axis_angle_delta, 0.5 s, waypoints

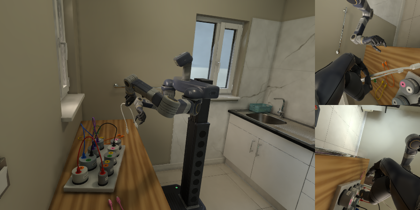R 349 -166 981, 60 58 -54, -70 72 0, 24, tips 15 20 124, 15 74 126, 7 44 74, -10 40 66, -21 39 60. L 458 16 1174, 38 -26 -89, 57 82 0, 0, tips 17 -39 108, 19 -54 109, 7 -45 62, -10 -43 56, -22 -42 51. Base. Camera 611 1180 1504, -29 -92 -26, -96 28 6

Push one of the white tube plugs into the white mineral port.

right position: 0.0 -0.1 0.0; gripper: 2.4; thumb: 0.0 0.0 0.0; index: -0.1 0.0 0.0; little: 0.1 0.0 -0.1
left position: 0.0 -0.1 0.0; rotation: 0.98 0.11 -0.14 0.1; thumb: 0.2 -1.5 -0.9; index: 0.3 1.4 -0.9; middle: 0.0 -0.1 0.0; ring: 0.0 0.0 0.0; little: 0.0 0.0 0.0
